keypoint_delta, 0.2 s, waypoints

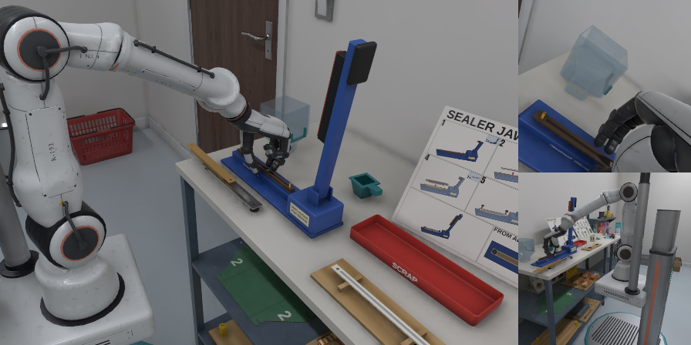R 20 618 1060, 4 100 2, 83 -5 55, 28, tips 22 43 176, 34 92 178, 9 92 178, -14 57 93, -31 56 84. Base. Camera 670, 1 52 86, 100 -1 0

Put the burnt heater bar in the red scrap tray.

R500500500496501497504500502t499497500i500500500m500501500r500500500l500500500 B500500500
